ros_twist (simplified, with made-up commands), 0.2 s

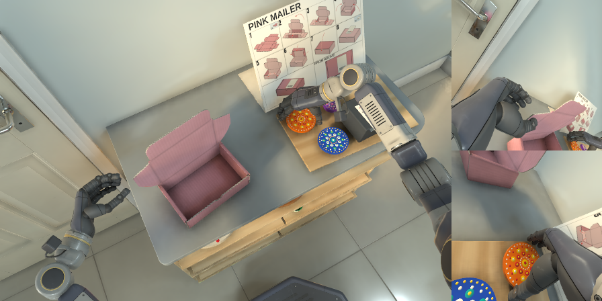R 600 -272 30, 0 0 -100, 64 77 0, 96, tips 15 -12 123, 21 106 124, 4 106 125, -12 107 122, -27 103 103. L 583 278 183, 17 -97 -17, -98 -17 -1, 29, tips 15 -25 125, 21 -69 126, 4 -69 125, -13 -70 121, -28 -72 109. Base. Camera 190 149 915, 43 -17 -89, -46 -88 -6

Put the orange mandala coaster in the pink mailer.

right_twist: {linear: {x: 0.000, y: 0.000, z: 0.000}, angular: {x: 0.00, y: 0.00, z: 0.00}}
right_gripper: {position: 0.084}
right_thumb: {thumb_x: 0.000, thumb_y: 0.056, thumb_z: 0.010}
right_index: {index_x: -0.001, index_y: -0.040, index_z: 0.010}
right_middle: {middle_x: -0.001, middle_y: -0.055, middle_z: 0.003}
right_ring: {ring_x: -0.001, ring_y: -0.060, ring_z: 0.003}
right_little: {little_x: 0.001, little_y: -0.026, little_z: 0.015}
left_twist: {linear: {x: 0.000, y: 0.000, z: 0.000}, angular: {x: 0.00, y: 0.00, z: 0.00}}
left_gripper: {position: 0.029}
left_thumb: {thumb_x: 0.000, thumb_y: 0.000, thumb_z: 0.000}
left_index: {index_x: 0.000, index_y: 0.000, index_z: 0.000}
left_middle: {middle_x: 0.000, middle_y: 0.000, middle_z: 0.000}
left_ring: {ring_x: 0.000, ring_y: 0.000, ring_z: 0.000}
left_little: {little_x: 0.000, little_y: 0.000, little_z: 0.000}
cmd_vel: {linear: {x: 0.000, y: 0.000}, angular: {z: 0.00}}
